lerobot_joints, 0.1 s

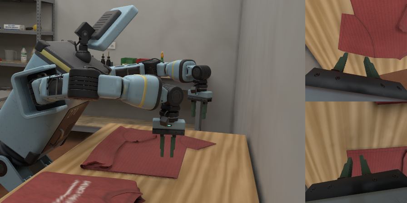R joints 139 47 -111 93 -78 82 -57, 556 -292 91, 0 0 -100, -99 -17 0, 23. L joints 132 33 -98 69 99 -91 -86, 632 250 131, 0 0 -100, -85 53 0, 49. Torso joints 342. Base. Camera 717 -1615 492, -16 97 -16, 98 17 5
{"right_j1.pos": 139.1, "right_j2.pos": 47.3, "right_j3.pos": -111.0, "right_j4.pos": 93.0, "right_j5.pos": -78.2, "right_j6.pos": 81.6, "right_j7.pos": -57.2, "right_grip.pos": 21, "left_j1.pos": 132.3, "left_j2.pos": 32.7, "left_j3.pos": -97.5, "left_j4.pos": 69.4, "left_j5.pos": 99.0, "left_j6.pos": -91.4, "left_j7.pos": -85.6, "left_grip.pos": 45, "t1.pos": 342.1, "forward.pos": 0.0, "left.pos": 0.0, "turn_left.pos": 0.0}

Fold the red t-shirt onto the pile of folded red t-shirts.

{"right_j1.pos": 138.1, "right_j2.pos": 46.3, "right_j3.pos": -111.2, "right_j4.pos": 91.9, "right_j5.pos": -78.5, "right_j6.pos": 80.7, "right_j7.pos": -55.5, "right_grip.pos": 29, "left_j1.pos": 130.4, "left_j2.pos": 29.8, "left_j3.pos": -97.5, "left_j4.pos": 63.3, "left_j5.pos": 98.2, "left_j6.pos": -90.5, "left_j7.pos": -88.7, "left_grip.pos": 29, "t1.pos": 342.1, "forward.pos": -0.2, "left.pos": 0.0, "turn_left.pos": 0.0}
